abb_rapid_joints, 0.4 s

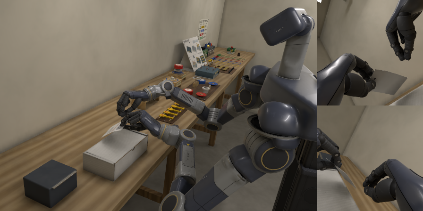R joints 47 48 -54 92 80 -49 -23, 598 -115 1019, 37 54 -76, 63 45 63, 0, tips 15 41 124, 24 50 125, 6 50 125, -10 41 60, -21 41 54. L joints 11 42 -84 98 -60 -82 73, 548 -14 1022, 91 16 -39, -41 9 -91, 0, tips 15 -42 123, 23 -56 124, 6 -52 126, -10 -42 56, -22 -41 51. Torso joints 539. Base. Camera 237 868 1495, 19 -91 -38, -97 -24 9
T_ROB_R: MoveAbsJ [47.3,48.5,-53.7,91.7,80.2,-48.7,-23.3], vmax, fine, tool0;
T_ROB_R: g_MoveTo 0.0;
T_ROB_R: Set_thumb [15.3,41.1,123.9];
T_ROB_R: Set_index [23.6,50.1,125.3];
T_ROB_R: Set_middle [6.4,49.7,125.2];
T_ROB_R: Set_ring [-9.6,41.4,60.1];
T_ROB_R: Set_little [-21.1,40.6,54.5];
T_ROB_L: MoveAbsJ [11.3,42.1,-84.1,98.3,-60.0,-82.2,72.8], vmax, fine, tool0;
T_ROB_L: g_MoveTo 0.0;
T_ROB_L: Set_thumb [15.0,-41.9,123.3];
T_ROB_L: Set_index [23.2,-56.0,124.3];
T_ROB_L: Set_middle [6.0,-52.3,125.7];
T_ROB_L: Set_ring [-10.4,-42.2,56.4];
T_ROB_L: Set_little [-21.8,-41.4,51.3];
Set_torso [538.6];
Set_base [0.0,0.0,0.0];

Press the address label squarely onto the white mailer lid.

T_ROB_R: MoveAbsJ [39.2,44.7,-56.7,88.4,72.8,-40.2,-22.1], vmax, fine, tool0;
T_ROB_R: Set_thumb [15.3,44.4,122.7];
T_ROB_R: Set_index [23.6,48.5,125.0];
T_ROB_R: Set_middle [6.3,48.4,124.6];
T_ROB_R: Set_ring [-9.8,41.1,60.0];
T_ROB_R: Set_little [-20.8,40.6,54.6];
T_ROB_L: MoveAbsJ [11.0,39.2,-87.0,94.0,-64.6,-84.2,76.9], vmax, fine, tool0;
T_ROB_L: Set_thumb [13.0,-45.9,121.3];
T_ROB_L: Set_index [22.9,-54.2,123.7];
T_ROB_L: Set_middle [5.6,-48.4,123.4];
T_ROB_L: Set_ring [-10.6,-42.4,56.1];
T_ROB_L: Set_little [-21.3,-41.0,51.6];
Set_base [0.0,-0.1,0.0];
